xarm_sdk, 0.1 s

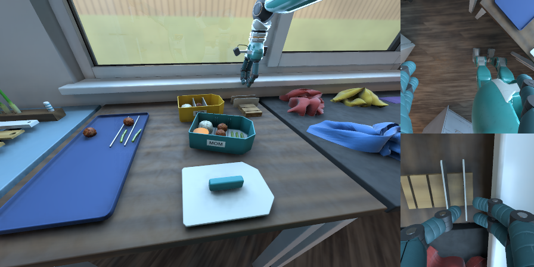R 444 -644 107, 5 -4 -100, 79 -61 6, 15, tips 0 -17 146, 12 15 146, -12 15 146. L 298 239 424, 0 0 -100, 0 -100 0, 126, tips 0 75 145, 12 -74 147, -12 -74 147. Base. Head -46 36. Camera 169 -63 265, 57 -58 -58, -72 -70 0
right.set_servo_cartesian([443.9, -643.7, 106.6, 176.5, 0.0, 52.2])
right.set_gripper_position(98)
right.move_thumb(0.0, -16.6, 145.6)
right.move_index(11.5, 14.9, 146.2)
right.move_middle(-11.5, 15.2, 146.5)
left.set_servo_cartesian([298.1, 239.1, 424.4, -179.9, -0.1, 0.0])
left.set_gripper_position(850)
left.move_thumb(0.0, 75.1, 145.4)
left.move_index(11.5, -74.1, 146.5)
left.move_middle(-11.5, -74.1, 146.5)
base.move(0.0, 0.0, 0.0)
head.move(-45.8, 35.6)

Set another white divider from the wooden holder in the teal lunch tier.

right.set_servo_cartesian([448.8, -637.3, 82.6, 177.0, -0.1, 51.7])
right.set_gripper_position(95)
right.move_thumb(0.0, -16.3, 144.8)
right.move_index(11.5, 14.8, 146.3)
right.move_middle(-11.5, 15.1, 146.5)
left.set_servo_cartesian([298.2, 239.0, 424.3, -179.9, -0.1, 0.0])
